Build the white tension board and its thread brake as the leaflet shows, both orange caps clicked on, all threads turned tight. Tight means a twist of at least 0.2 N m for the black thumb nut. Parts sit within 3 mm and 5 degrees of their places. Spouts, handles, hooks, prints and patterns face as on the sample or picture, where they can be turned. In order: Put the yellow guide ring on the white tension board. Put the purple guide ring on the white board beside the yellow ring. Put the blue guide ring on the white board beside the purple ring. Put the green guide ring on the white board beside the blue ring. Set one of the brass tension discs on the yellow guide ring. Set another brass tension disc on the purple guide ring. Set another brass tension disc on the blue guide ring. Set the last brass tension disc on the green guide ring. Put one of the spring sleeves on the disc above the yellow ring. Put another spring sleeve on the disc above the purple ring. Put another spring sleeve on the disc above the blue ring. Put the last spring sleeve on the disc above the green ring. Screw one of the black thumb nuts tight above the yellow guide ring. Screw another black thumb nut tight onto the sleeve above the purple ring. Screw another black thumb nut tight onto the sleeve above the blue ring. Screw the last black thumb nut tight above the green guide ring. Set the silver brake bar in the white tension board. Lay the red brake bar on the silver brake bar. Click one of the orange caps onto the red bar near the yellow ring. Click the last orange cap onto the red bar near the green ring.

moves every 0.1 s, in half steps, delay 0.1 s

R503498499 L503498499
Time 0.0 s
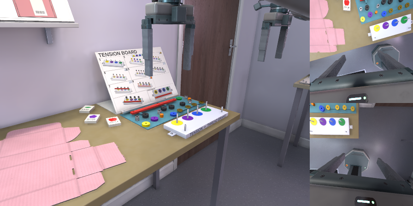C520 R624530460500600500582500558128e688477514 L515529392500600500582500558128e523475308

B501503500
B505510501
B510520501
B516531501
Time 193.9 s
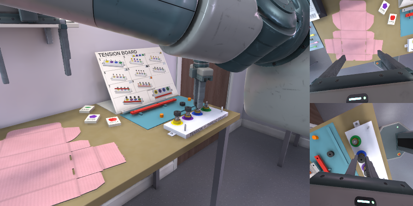C520 R553581458500600500503500400029e623516506 L432529374500600500580500560128e442475290

R503498499500648500500
R503498499500648500500
R503498499500646500500e501516498
R503498499500646500500
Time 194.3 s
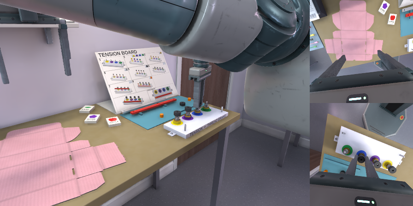C520 R553581458500600500435500424029e623519506 L432529374500600500580500560128e442475290

R503498499499646502500
R503498499499648502500
R503498499500648500500
R503498499500640500500
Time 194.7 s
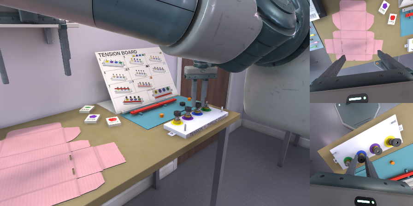C520 R553581458500600500400500508029e623523505 L432529374500600500580500560128e442475290

R503498499500600500500
hold
R503498499500520500500
Re501492503
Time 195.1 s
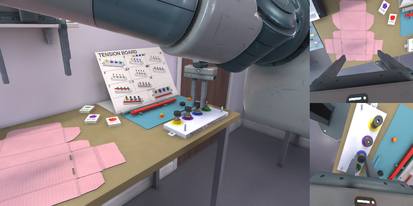C520 R553581458500600500418500558029e623525504 L432529374500600500580500560128e442475290

hold
hold
hold
R503498499500500500510
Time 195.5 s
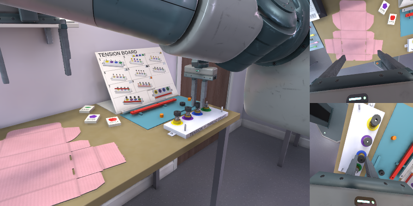C520 R553581458500600500419500559029e623524504 L432529374500600500580500560128e442475290

R503498499500500500508
hold
hold
R502498501499474502500
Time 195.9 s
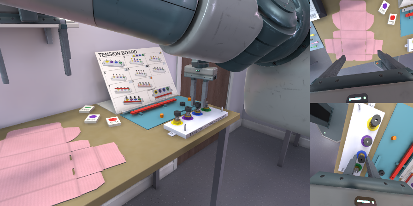C520 R553581458501600500419500559037e623524504 L432529374500600500580500560128e442475290

R502498501499430502500
R504498501500388500500
R503498499502364501500
R503500499500356500500
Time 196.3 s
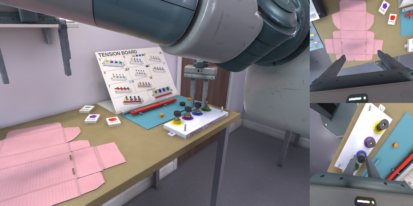C520 R553581458500600500403500523037e623523505 L432529374500600500580500560128e442475290

R503500499500354500500e500476506
R503498499500354500500
R503498499500352500500
R503498499500352500500
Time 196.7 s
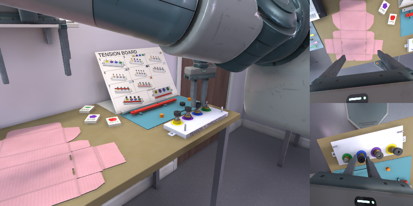C520 R553581458500600500417500444037e623519506 L432529374500600500580500560128e442475290

R502498501500352500500e500478504
R502498501499354502500
R503498499499354502500
R503498499500354500500
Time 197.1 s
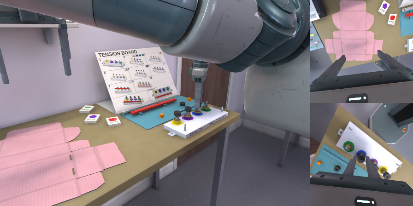C520 R553581458500600500487500401037e623515506 L432529374500600500580500560128e442475290

R503498499500354500500e497476503
R503500499500354500500
R502500501500354500500
R503498499500352500500
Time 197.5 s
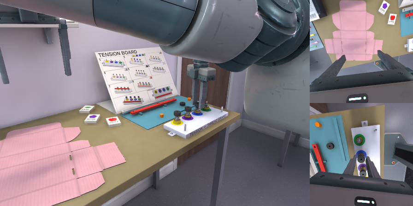C520 R553581458500600500564500423037e622512507 L432529374500600500580500560128e442475290

R504498500500352500500
R503498499500352500500
R503498499500354500500e496482500
R502498501500354500500
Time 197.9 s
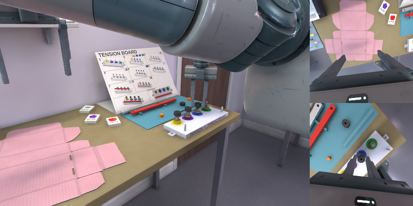C520 R553581458500600500599500486037e622510507 L432529374500600500580500560128e442475290

R502498501500354500500
R502498501500354500500e496482500
R503500499500352500500
R503498499500352500500
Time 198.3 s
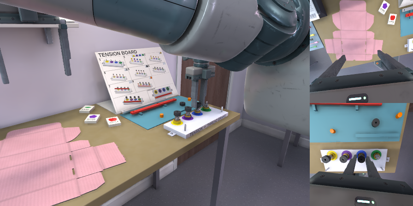C520 R553581458500600500577500564037e622507507 L432529374500600500580500560128e442474290

R503500499502352501500e492484499
R503498499502354501500
R503498499500354500500
R503498499500378500500
